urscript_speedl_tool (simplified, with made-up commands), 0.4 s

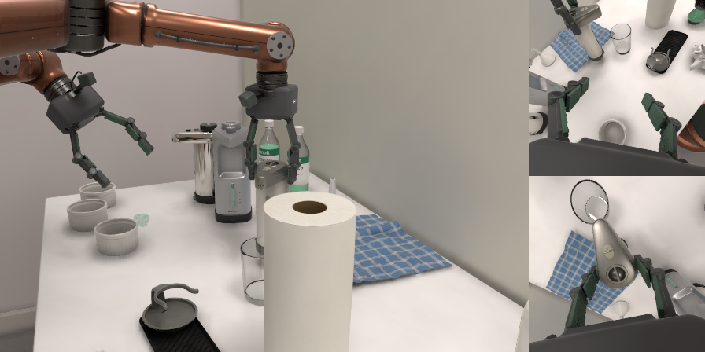R 15 319 986, 0 100 1, -94 0 34, 74. L -287 296 972, 65 74 -15, -57 35 -74, 110. Camera 531, 0 32 95, 100 1 0

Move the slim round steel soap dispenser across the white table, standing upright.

right: speedl(in_tool([0.122, 0.129, 0.028, -0.01, 0.01, 0.23]), a=5)
right: rq_move(134)
left: speedl(in_tool([0.010, -0.028, 0.184, 0.16, 0.55, -0.76]), a=5)
left: rq_move(52)
